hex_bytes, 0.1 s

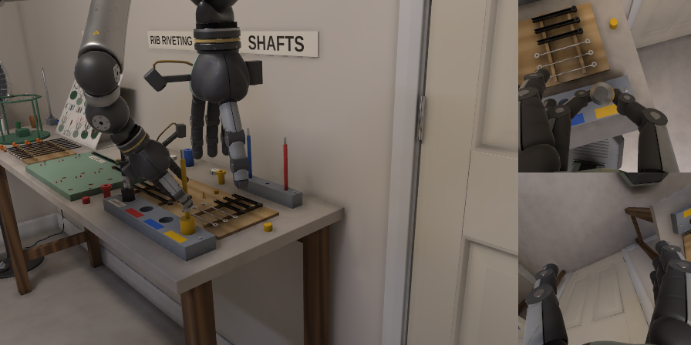R -55 191 633, 0 100 0, -33 0 94, 126, tips 0 -75 145, 23 74 147, 0 74 147, -23 74 147. L -168 356 920, 49 83 26, 38 6 -92, 10, tips 0 16 144, 23 -78 145, 0 -12 147, -23 -77 145. Base. Camera 465, -1 32 95, 100 4 0

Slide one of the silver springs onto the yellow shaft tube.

8008008008008008000008008008008008008008008008008008008007E67FE826800800800EB88008198068007EE8018007E1805800800800800800800
